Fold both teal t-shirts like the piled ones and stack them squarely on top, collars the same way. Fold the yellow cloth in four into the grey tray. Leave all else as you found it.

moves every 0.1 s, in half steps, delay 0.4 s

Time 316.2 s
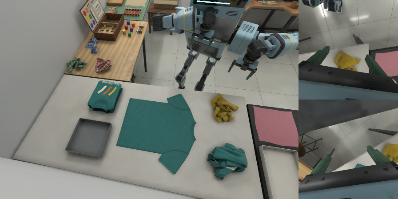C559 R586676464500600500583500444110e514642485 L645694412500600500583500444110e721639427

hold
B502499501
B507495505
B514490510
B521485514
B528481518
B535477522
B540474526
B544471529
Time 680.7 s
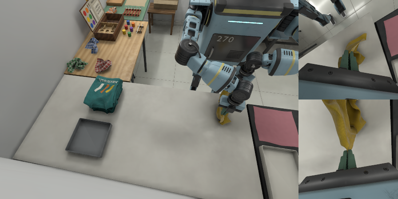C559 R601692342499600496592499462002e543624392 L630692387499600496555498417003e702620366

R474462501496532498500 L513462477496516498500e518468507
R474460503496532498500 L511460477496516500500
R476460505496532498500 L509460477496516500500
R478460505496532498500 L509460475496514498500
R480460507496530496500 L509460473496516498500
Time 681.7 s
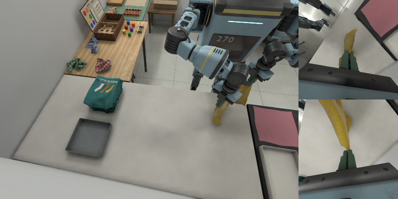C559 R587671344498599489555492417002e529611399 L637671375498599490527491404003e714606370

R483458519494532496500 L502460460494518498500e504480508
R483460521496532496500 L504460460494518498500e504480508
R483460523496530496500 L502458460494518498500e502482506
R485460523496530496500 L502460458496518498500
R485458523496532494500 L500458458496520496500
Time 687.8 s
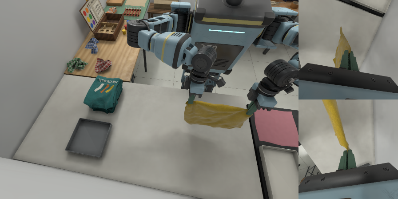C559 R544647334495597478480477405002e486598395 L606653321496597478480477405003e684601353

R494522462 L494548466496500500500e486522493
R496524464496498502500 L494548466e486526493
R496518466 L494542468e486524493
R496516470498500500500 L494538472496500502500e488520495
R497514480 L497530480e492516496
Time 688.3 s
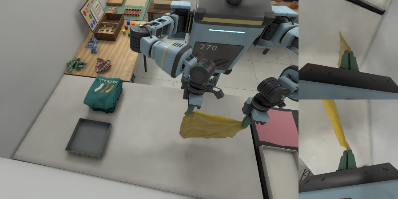C559 R542653324495597475480475405002e488602391 L605666311495597475480475405003e681607351

R497506486496500500500 L497516486
R500506494 L500510494
R500502498
R500500500
hold
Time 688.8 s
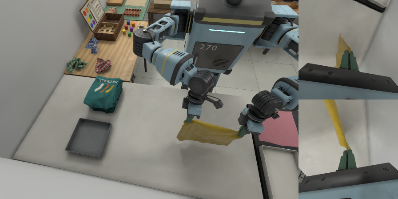C559 R541657316494596474481473406002e492605388 L603676304494596473481472406003e678613349

hold
hold
hold
R502500500
hold
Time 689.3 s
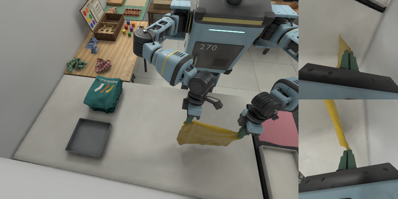C559 R542658316494596473481472406002e492605388 L603677303494596473481472406003e677614349

hold
hold
hold
hold
hold
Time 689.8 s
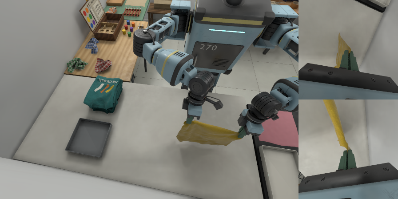C559 R542658316494596473481472406002e492605388 L603677303494596473481472406003e677614349

hold
hold
hold
hold
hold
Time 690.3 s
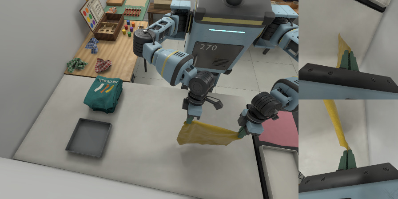C559 R542658316494596473481472406002e492605388 L603677303494596473481472406003e677614349

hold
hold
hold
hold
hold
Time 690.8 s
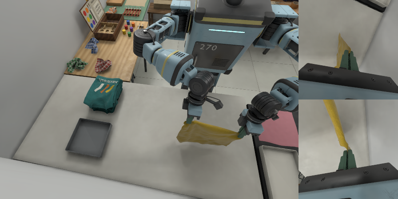C559 R542658316494596473481472406002e492605388 L603677303494596473481472406003e677614349

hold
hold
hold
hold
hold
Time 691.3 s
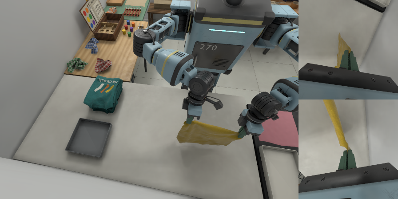C559 R542658316494596473481472406002e492605388 L603677303494596473481472406003e677614349

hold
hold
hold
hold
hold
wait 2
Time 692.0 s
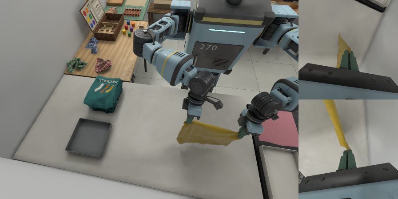C559 R542658316494596473481472406002e492605388 L603677303494596473481472406003e677614349

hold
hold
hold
R500514502502500500500 L500516502
R500526508504500500500 L500530508502500498500
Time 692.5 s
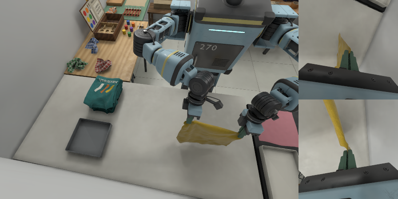C559 R542658316494596473481472406002e492605388 L603677303494596473481472406003e677614349

R503536516506500498500 L503540518506500498500
R505534526506500498500 L505538526508500500500
R508528542508500500500 L508528536508500500500
R511518553510500499500 L508518544510500497500
R512512561510500497500 L511512547510500497500
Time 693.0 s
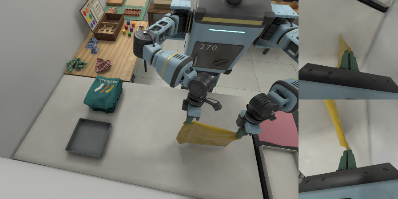C559 R542662317495597475481474405002e492606388 L603681305495596474480474406003e677615349

R512516561512502497500 L509514548512500497500
R513522559514500497500 L509520548514500497500e508502500
R511526555516500497500e490504505 L509524546516500497500
R511530555518500495500 L508526544518500497500
R511528553518500495500 L508526544518500497500
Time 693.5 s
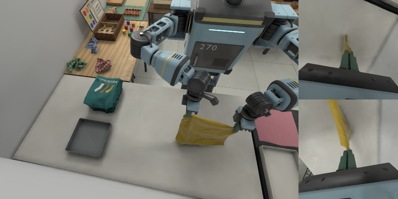C559 R544668330496598482481482404002e488609390 L606687315496598482480482404003e680619349

R511534553520500497500 L508530544518500497500
R511534553520500497500 L508530544520500497500
R511536551520500497500 L508530542520500495500
R509536552520500495500 L508532540520500495500
R509538550520500495500 L506532540522500497500
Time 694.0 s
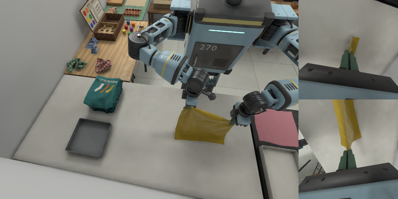C559 R548675345500600497480497402002e485611392 L608694328499600497480497402003e681621349

R511538549522500495500 L506532540522500497500
R511538547522500497500 L506532538520500495500
R511538547522500497500 L508532536522500495500
R509540548522500495500e504524498 L508532536522500497500e492520500
R509542546524500495500 L506532534522500497500
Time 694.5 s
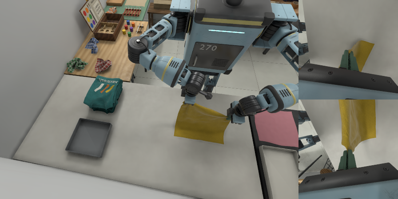C559 R550685359503599516481516403002e484618392 L610702339503599516480517403003e681627349

R508542544524500495500 L506530534522500497500
R508542542522500497500 L506532532524500495500
R506538538520500497500 L505528526522500495500
R506534532518500497500 L503524522518500497500
R505526524514500497500 L503520518514500497500
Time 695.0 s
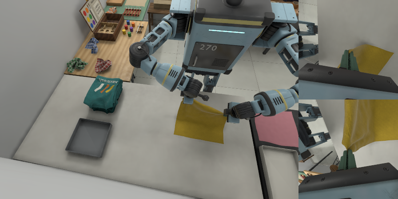C559 R553696372507593536482537409002e484625391 L612711348507593536481536409003e679634349

R503518516510500497500 L503514512510500497500
R501510510 L502506506
R500502504
hold
hold
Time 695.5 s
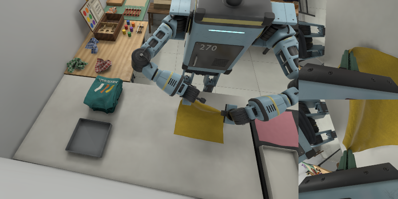C559 R555705381510586551483552416002e486634391 L613718355510585551483552416003e676641350

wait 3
R500508502502500500500 L500504500
R500516504 L500508498502500500500
R502524506504500500500 L500514496504500500500
R502528506504500500500 L498516494504500500500
R500532506 L498516494504500500500
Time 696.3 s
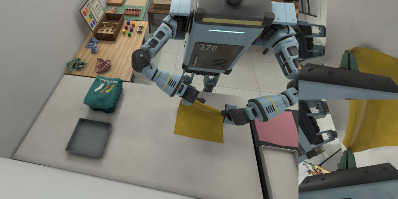C559 R555705382510585552483553417002e486635391 L614718355511585552483553417003e676642350

R500532504502500498500 L497516490
R500532502 L497516488
R498532500 L497518486
R498532498 L497518482498500500500
R500532494 L497516476496500500500
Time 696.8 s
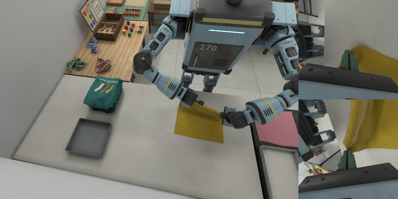C559 R555713383511583554484555418002e487639391 L613722354511583555483556419003e673645351

R500534492 L497516474494500500500
R497532490 L497518478
R497530488 L497518482496500500500
R497530488498500502500 L497516486494500500500e490500501
R497526486496500502500 L497514490e492498500
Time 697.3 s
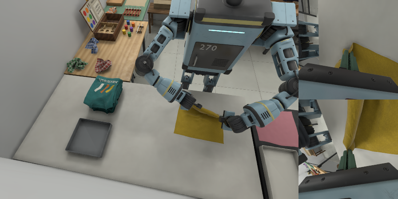C559 R555721383511583555484556419002e489644391 L612727349511584553483554418003e670647351

R497522486496500500500 L498512492496500502500
R497518490496500500500 L500512496
R498512492 L502506498498500500500
L500502498
R500502498
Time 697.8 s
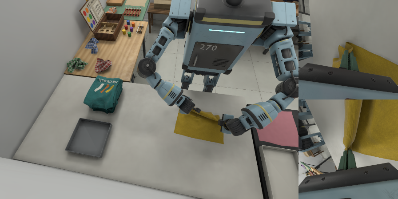C559 R555729379511584553483554418002e492648390 L611731345510586550483551416003e666648351

hold
hold
hold
hold
L502502502
hold
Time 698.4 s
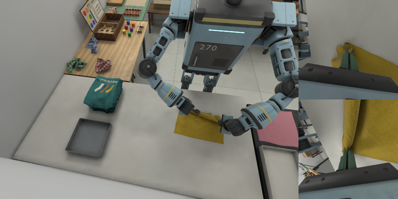C559 R554731378510585552483553417002e493649390 L611732344510587549483550415003e666649351

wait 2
R500500504498500500500 L500500506498500500500
R501500510 L503500514
R503502516496500500500 L503502520496500502500
R505502520494500502500e490490503 L503502524494500502500
R503502522492500502500 L505502526494500500500
R503502520490500503500 L505500526494500500500
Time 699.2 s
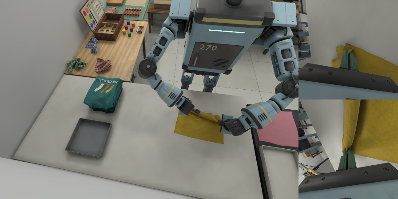C559 R554731378510585552483553417002e493649390 L612732345510587549483550415003e667649352

R503504522490500503500 L503502524492500502500
R505502522490500501500 L503502522492500502500
R505504522490500501500 L505502520492500502500
R505504524490500503500 L503502520490500503500e516488499
R505502526488500503500 L503502520490500501500
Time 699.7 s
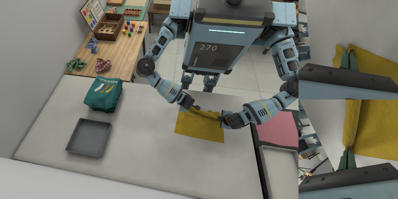C559 R555732383509588546482547413002e490647392 L613733351509589544482545412003e673648352

R506502528486500503500 L503500518488500501500
R506504528486500503500 L503502518488500503500
R506504528486500503500 L503502518486500503500
R503504524484500503500 L505504514484500503500
R503504518482500503500 L503504512484500503500
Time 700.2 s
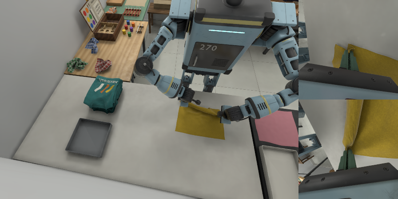C559 R557733389507593537482538409002e487647393 L614733357507593536481536409003e677646352

R503506512480500505500 L500504508482500505500
R502508506478500505500 L500506504480500505500
R500510502478500505500e504504500 L502510502478500503500
R498510500478500505500 L500510500478500503500
R498512498480498503500 L500510498482500503500
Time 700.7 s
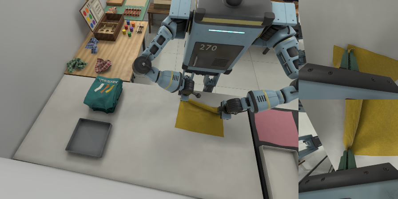C559 R558734396505597523481523405002e486647395 L615734361505597522481523405003e681645352

R498512498486500503510 L500512498486500503504
R498512498492500502505 L502510500
R500512502498500500508 L502510502498500500510
R500510504 L502510506
R498510506500500500507 L503510510500500500518
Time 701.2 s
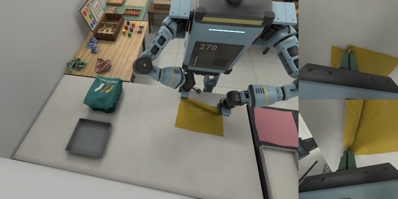C559 R558735397501600503480503402002e486648395 L615735361501600503480503402003e683644353

R500510508 L505510512
R500510508502500500506 L505510510500500500516
R501510510 L505510510e496500498
R498510508502500500505 L502510508502500498509e496500498
R499510510 L505508512e498506500
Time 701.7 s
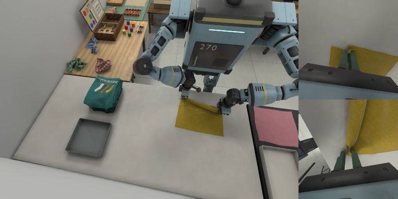C559 R559735398500600499480499402020e487650396 L615735362500600499480499402014e684645353

R498510508502500502503 L505510510502500500506e502506502
R500510508 L505508510
R500510506504500500500 L502508508504500500503
R498510506 L502508508
L502510506
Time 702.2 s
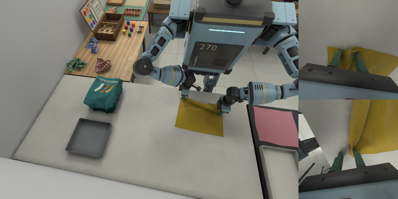C559 R559735399500600498480498402032e487651396 L615735364500600499480499402039e684645353

hold
hold
R498496504 L502496506
R498482504 L502482506
R500466500 L500464500
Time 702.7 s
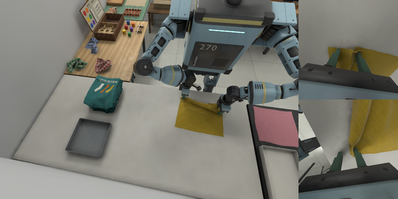C559 R559735400500600498480498402035e487651396 L616735366499600499480499402049e684645353

R500454498 L500456498
R500454492e494466492 L500458496
R497458486502500500503e494464492 L500460492
R495460478e492466494 L499462488
R494462470500500500500e492466496 L497464484500500500497
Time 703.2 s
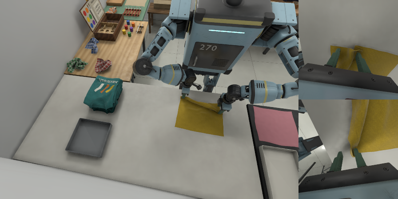C559 R559731401500600500480500402035e486649396 L616731367499600500480499402048e685643353

R492466462 L497466478
R489468455 L497468474
R487470447 L496472472
R486472439 L496474468500500500497
R484478433 L496478462
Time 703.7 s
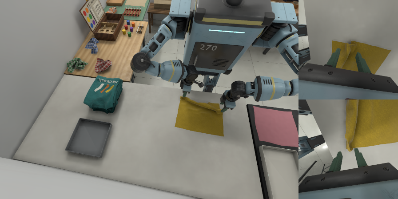C559 R558719396500600500480500402038e484640394 L616720364499600500480500402045e687636352

R484482429500500500503 L496482460
R484486429e502478494 L494486462
R486490435 L494492464
R489496449 L496496472
R492498464 L499498480500500500497
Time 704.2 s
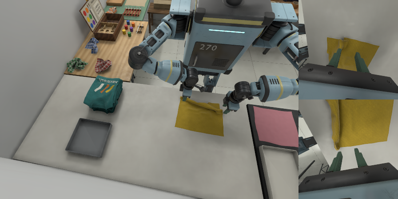C559 R554712381500600500480500402038e482632394 L615712356500600500480500402042e688631352

R495500482 L499500490500500500497
hold
hold
L500500500
hold
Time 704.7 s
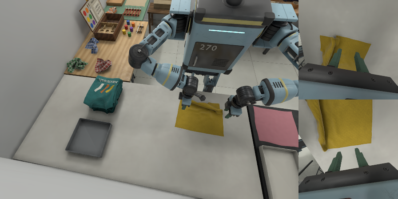C559 R551709365500600500480500402041e483629393 L613709347500600500480500402039e687629351

hold
R505502518504500498496 L499502512500500500503
R510506537506500498490 L499506526500500500506e496498498
R517512557508500500500 L500510540
R520518569508500500496 L499514546
R520522569508500498500 L499522548
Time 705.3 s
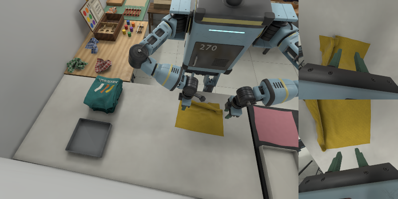C559 R551709365500600500480500402040e483629393 L613709347500600500480500402039e687629351

R518528563510500497497e506518500 L499528544500500500504
R515532553508500500500 L500532536
R512534543506500500500 L500534528
R510536533 L499536522
R505538524504500500500 L499538514
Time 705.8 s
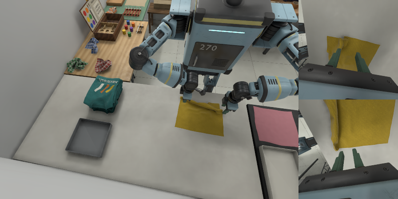C559 R555713381502600507480507402024e483633394 L613714358499600500480500402049e686631351

R503542516 L500544508
R502546508 L500546502
R500548504 L500548500
R498546502 L502548500e488522503
R500538502 L500538500
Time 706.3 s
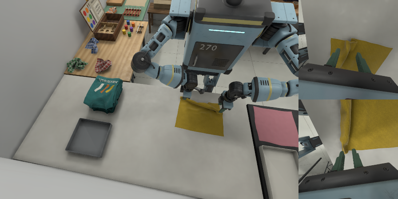C559 R558723391502599512480512403024e485639393 L613723364500600500480500402049e684638351

R500526500 L500526500
R500514500 L500514500
R500506500500500500497 L502508500
hold
hold
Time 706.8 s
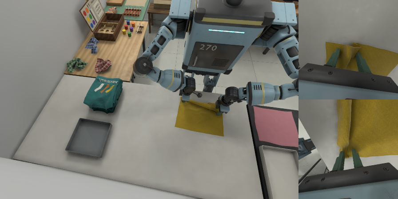C559 R558734392502599512480513403024e487647394 L613735364500600500480500402049e682644352

hold
hold
R498506500500500500506 L502508500502500498505
R498506498498500500513 L500508498502500498513
R498506496496500500500
R498506496496500500508 L502508496502500500508
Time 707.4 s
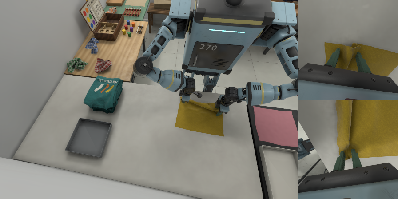C559 R559735392502599512480512403020e487648394 L613735364499600499480499402049e681645353

R498506496496500502500 L502506496
R496506496496500502508 L502506496502498500509
R498506496496500502500 L500506494
R498506496496500500508 L500506496502500500508
R498504496496500500500 L500506496
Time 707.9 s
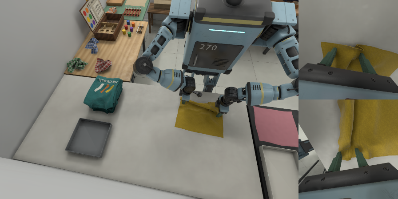C559 R559735391502600508480508402040e487648394 L613735364500600499480499402069e681645352

R496504496498500500508 L500506496502500500508
R498504496498500502500
R498504496498502502508 L502506496502500500509
R500504498498502500500
R498504496498500500506 L502506496502500500506
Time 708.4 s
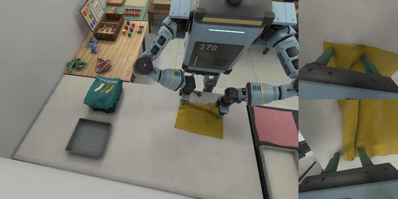C559 R558735390501600503481503402062e487648395 L613735363500600499480499402092e681645352

L500506496
R498504496500500500503 L500506496502500500504
R498502496500500500500
hold
R500502498500500500500
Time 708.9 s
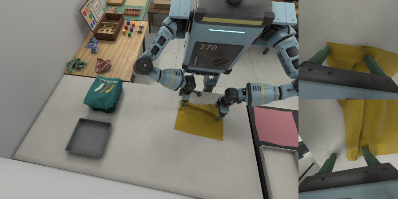C559 R558735390500600500480500402077e487649395 L612735363500600499480499402106e681645352

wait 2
R500490500e500488496 L502494500
R500474500e496480494 L502480500
R500460498e494476496 L500464498
R500456498500500500497e492474496 L500456498500500500496
R498458492 L498456492500500500500
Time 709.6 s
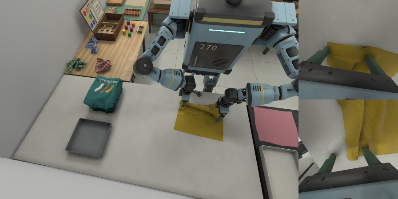C559 R558736389500600500480500402080e487649395 L612735362500600499480499402110e681645352

R495462484 L499462490502500500493
R495464474 L499464480
R492464464502500500492 L496464472500500500491
R487468455 L496468466
R485472449500500500494 L498472462500500500487
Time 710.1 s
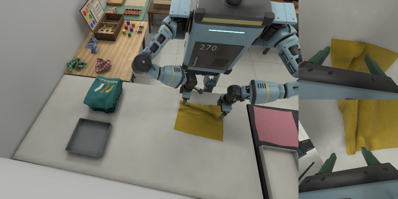C559 R558726388500600499480499402077e485642394 L612726362500600499480499402106e683639351

R483476441 L497476454
R482478435500502500495 L497482450500500500489
R482484435e504478494 L495486450e494484496
R485490439500500500497 L495490452500500500494e492486496
R487494453 L498496462
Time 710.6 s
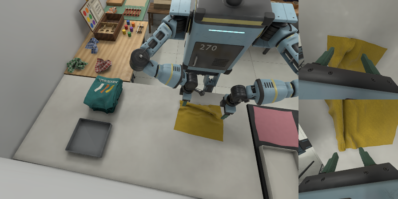C559 R555717378500600500481500402063e483635393 L612717354500600500480500402077e684633351

R490498467 L499500474
R495500482 L499500488
L500500496
R500502500
hold
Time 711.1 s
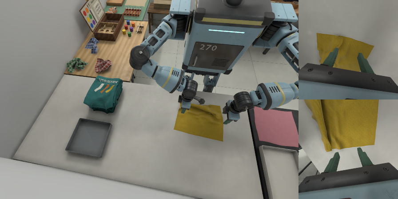C559 R550713362500600500480500402055e484630392 L611713341500600500480500402060e683630350

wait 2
R493502484500502500495 L497504486500502500495
R484506467500504500487 L494508468500504500485
R477514451500506500500 L491514450500506500500
R473520441500506500494 L491522440498506500492
R473526441500506500500 L491528440498506500500
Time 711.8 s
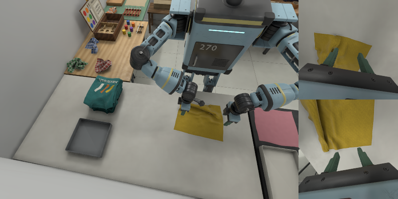C559 R550713360500600500480500402055e484630392 L611713340500600500480500402060e683630350

R477530447500506500496 L491530448500506500496
R482534459 L494534460500504500500
R486538471498502500500 L496536470498504500500e478516499
R491540482498502500500 L497540482e482518501
R494544492 L497542490e486522503
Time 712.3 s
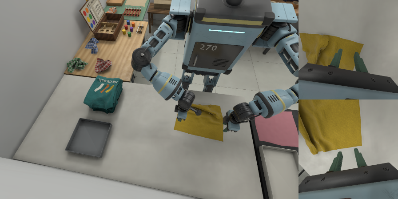C559 R544717347500600500475500403036e487633390 L608718327500600500475500403037e677634349

R498544496 L500544498e488524505
R500544498 L502542498
R500534498 L500534500
R500526502 L498526502
R500512500 L500512500
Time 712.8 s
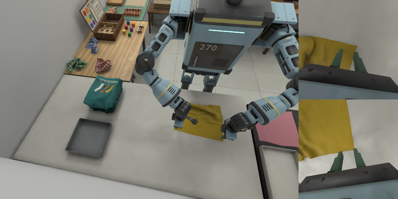C559 R540728340500600500473500404032e490639389 L607728320500600500472500404033e671640349

R500506500 L502508500500500500497
L502508500500500500496
hold
L502508500500500500503
hold
